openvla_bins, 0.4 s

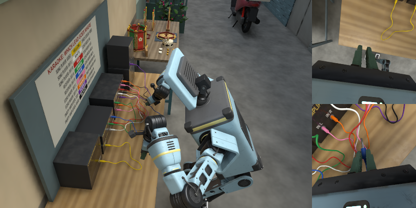R -56 -4 1739, -47 35 81, 70 -40 59, 12. L -59 237 1134, -28 75 60, 10 -60 80, 12. Base. Camera 1934, 4 -80 -60

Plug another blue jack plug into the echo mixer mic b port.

107 107 114 131 84 94 0 128 128 128 128 128 128 27 128 128 128
